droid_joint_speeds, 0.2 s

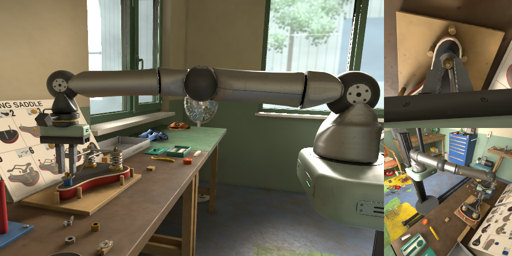R joints 2 86 75 31 -75 86 102, 754 164 95, 0 0 -100, 96 28 0, 18. Torso joints 548. Base. Camera 270 707 313, 24 -96 -15, -97 -25 3

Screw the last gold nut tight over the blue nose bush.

[0.01, 0.03, 0.10, 0.01, -0.11, 0.02, -2.03, 0.83, 0.004, 0.000, 0.000, 0.00]
